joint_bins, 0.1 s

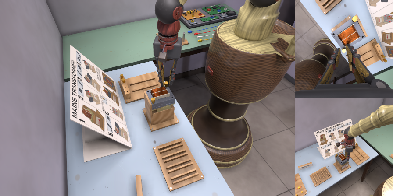R joints -21 4 41 96 -1 39 137, 501 176 182, 0 -1 -100, 90 -43 1, 23. Torso joints 250. Base. Camera 669 705 680, -11 -67 -73, -97 22 -6

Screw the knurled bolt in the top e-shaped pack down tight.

128 127 127 128 128 129 128 44 128 128 128 128
